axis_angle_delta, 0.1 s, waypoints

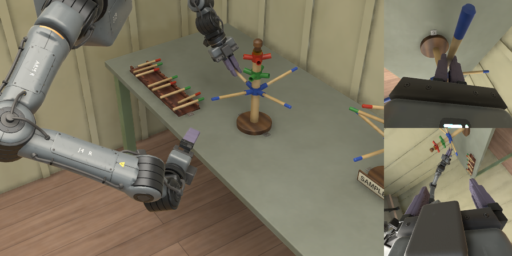R 309 -307 331, 11 98 -18, -33 -13 -93, 94. L 383 363 170, 51 -12 -85, 75 55 37, 10. Base. Camera 494 -1316 1156, -13 79 -59, 99 14 -3

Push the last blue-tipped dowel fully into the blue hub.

right position: 0.0 0.0 0.0
left position: 0.9 -1.1 0.0; rotation: 0.10 0.51 -0.85 0.6; gripper: 0.0
base: 0.0 0.0 0.0
